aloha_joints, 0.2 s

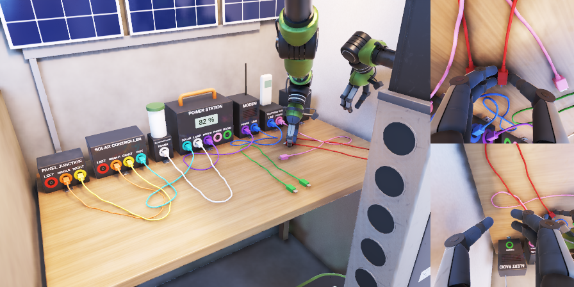R joints -1 -28 126 -40 -89 -87, 319 -287 150, 17 0 -99, 0 100 0, 30, tips 0 -24 145, 12 23 147, -12 23 146. L joints -45 35 29 -5 -103 -1, 423 -97 18, 5 4 -100, -67 74 0, 17, tips 0 18 146, 12 -17 147, -12 -16 147. Torso joints 750. Base. Camera -447 667 584, 80 -41 -45, -47 -88 -4
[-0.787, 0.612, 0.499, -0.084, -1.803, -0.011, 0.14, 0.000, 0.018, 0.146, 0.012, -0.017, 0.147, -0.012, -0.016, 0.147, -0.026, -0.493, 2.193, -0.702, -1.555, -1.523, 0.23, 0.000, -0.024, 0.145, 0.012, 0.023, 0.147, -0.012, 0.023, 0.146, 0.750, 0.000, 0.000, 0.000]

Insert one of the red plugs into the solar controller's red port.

[-0.787, 0.616, 0.484, -0.084, -1.794, -0.010, 0.00, 0.000, 0.015, 0.146, 0.012, -0.012, 0.147, -0.012, -0.013, 0.147, -0.024, -0.491, 2.192, -0.701, -1.555, -1.524, 0.23, 0.000, -0.024, 0.145, 0.012, 0.023, 0.147, -0.012, 0.023, 0.146, 0.750, 0.000, 0.000, 0.000]
